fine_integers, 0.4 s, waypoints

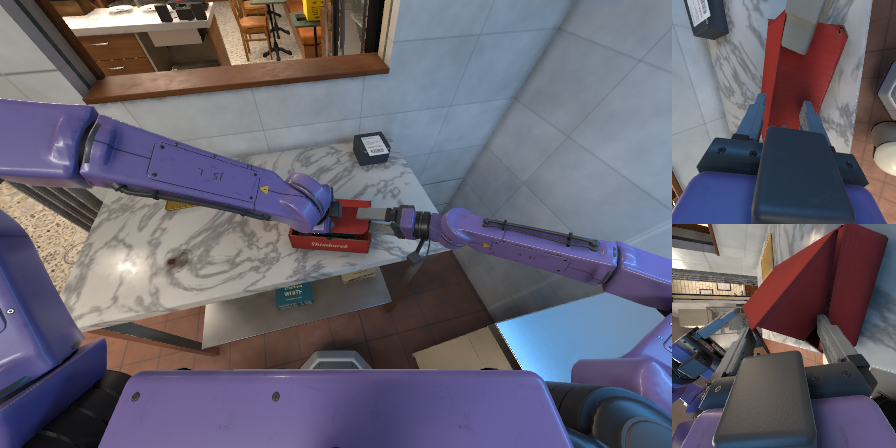R 467 -85 129, 35 87 -34, 19 -42 -89, 90. L 460 19 177, 56 -18 -81, -82 6 -57, 50. Base. Head 0 55. Camera 119 1 613, 57 0 -82, 0 -100 0
46695,-8452,12917,-19464,405,-4757,8970,45983,1898,17743,-18110,20383,-7616,5032,0,0,0,-5,9613

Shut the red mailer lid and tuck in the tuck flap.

46862,-8613,11858,-19628,578,-4517,9288,49046,1596,14652,-18089,20403,-7603,5031,-1,0,-4,-9,9611
